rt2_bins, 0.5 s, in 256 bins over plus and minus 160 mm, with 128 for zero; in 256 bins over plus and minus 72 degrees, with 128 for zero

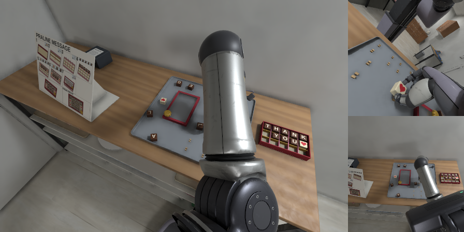R 260 -465 869, 0 4 -100, -9 100 4, 14, tips 13 20 104, 13 57 105, 5 37 56, -8 35 50. Base. Head -46 52. Camera 103 -57 1425, 43 -44 -78, -72 -70 0

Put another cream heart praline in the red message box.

0 109 113 137 130 128 90 255 128 128 128 128 128 128 128 128 128 128 128 128 128 128 128 128 128
